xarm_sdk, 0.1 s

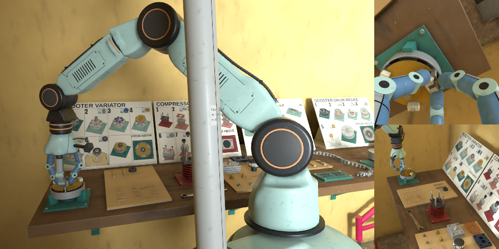R 374 432 86, 2 2 -100, -31 95 1, 15, tips 0 -17 147, 9 6 144, -16 9 147. Base. Camera -444 421 411, 88 -42 -20, -43 -90 1
arm.set_servo_cartesian([373.9, 431.9, 86.4, 179.2, 1.6, -161.8])
arm.set_gripper_position(89)
arm.move_thumb(0.0, -17.1, 146.9)
arm.move_index(9.3, 5.8, 144.1)
arm.move_middle(-15.6, 9.4, 146.7)
base.move(0.0, 0.0, 0.0)

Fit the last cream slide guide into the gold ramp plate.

arm.set_servo_cartesian([373.0, 431.8, 83.4, 179.3, 2.1, -160.3])
arm.set_gripper_position(1)
arm.move_thumb(0.0, -12.6, 145.2)
arm.move_index(9.2, 5.8, 144.1)
arm.move_middle(-11.4, 3.1, 144.2)
